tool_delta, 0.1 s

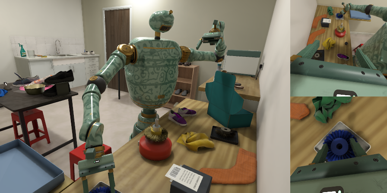R -124 473 394, 26 77 -58, -91 -1 -42, 67. L 382 22 1060, -48 60 -64, -76 8 65, 110. Base. Camera 527, 1 32 95, 100 -3 0

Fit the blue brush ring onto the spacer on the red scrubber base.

R501500500500500500480 L500500500 B500500500
